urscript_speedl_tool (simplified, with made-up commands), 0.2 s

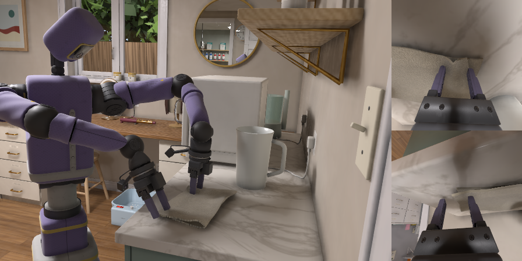R -76 376 767, 46 86 -21, 43 0 90, 43. L 18 379 934, -5 100 2, 42 0 91, 42. Camera 1280, 1 21 98, 100 -4 0

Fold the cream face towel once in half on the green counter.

right: speedl(in_tool([0.000, 0.000, 0.008, 0.00, 0.00, 0.00]), a=5)
right: rq_move(91)
left: speedl(in_tool([0.000, 0.000, 0.000, 0.00, 0.00, 0.00]), a=5)
left: rq_move(99)
